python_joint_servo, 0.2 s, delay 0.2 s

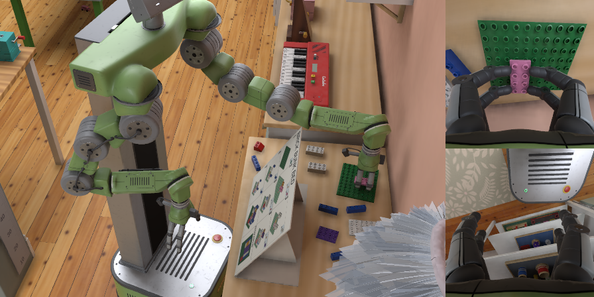R joints -23 -62 24 130 36 -112 -31, 159 -166 648, 0 0 -100, 0 100 0, 126, tips 18 -74 147, 18 74 147, -18 74 147, -18 -74 147. L joints 0 47 19 30 140 117 56, 681 202 748, 0 1 -100, -10 100 1, 25, tips 18 21 130, 18 -20 131, -18 -20 131, -18 21 131. Torso joints 572. Base. Camera 766 -1161 2109, -30 67 -68, 92 40 -2
right.servo_j([-0.394, -1.085, 0.424, 2.268, 0.636, -1.956, -0.538])
right.gripper.move(0.126)
right.move_thumb(0.018, -0.074, 0.147)
right.move_index(0.018, 0.074, 0.147)
right.move_middle(-0.018, 0.074, 0.147)
right.move_ring(-0.018, -0.074, 0.147)
left.servo_j([0.005, 0.822, 0.325, 0.517, 2.451, 2.039, 0.979])
left.gripper.move(0.025)
left.move_thumb(0.018, 0.021, 0.130)
left.move_index(0.018, -0.020, 0.131)
left.move_middle(-0.018, -0.020, 0.131)
left.move_ring(-0.018, 0.021, 0.131)
torso.move(0.572)
base.move(0.000, 0.000, 0.000)

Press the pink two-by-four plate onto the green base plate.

left.servo_j([0.007, 0.808, 0.330, 0.527, 2.455, 2.035, 0.977])
left.gripper.move(0.010)
left.move_thumb(0.018, 0.015, 0.127)
left.move_index(0.018, -0.009, 0.125)
left.move_middle(-0.018, -0.009, 0.125)
left.move_ring(-0.018, 0.008, 0.124)
